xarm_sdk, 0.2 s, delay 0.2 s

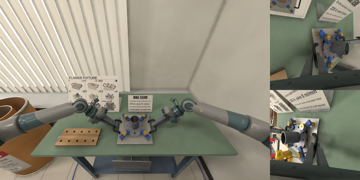R 508 -134 190, -1 66 -75, 3 -75 -66, 12. L 507 138 190, 1 -66 -75, 0 -75 66, 16. Base. Head 0 35. Camera 143 0 750, 81 0 -58, 0 -100 0
right.set_servo_cartesian([508.2, -134.0, 190.2, -138.8, -0.5, 1.5])
right.set_gripper_position(77)
left.set_servo_cartesian([506.5, 138.1, 189.8, 139.0, -0.2, 0.3])
left.set_gripper_position(104)
base.move(0.0, 0.0, 0.0)
head.move(0.0, 35.4)

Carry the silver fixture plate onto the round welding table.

right.set_servo_cartesian([508.0, -128.1, 191.3, -138.9, -0.6, 1.6])
right.set_gripper_position(3)
left.set_servo_cartesian([506.4, 132.2, 191.8, 139.0, -0.2, 0.3])
left.set_gripper_position(0)
base.move(0.0, -0.1, 0.0)
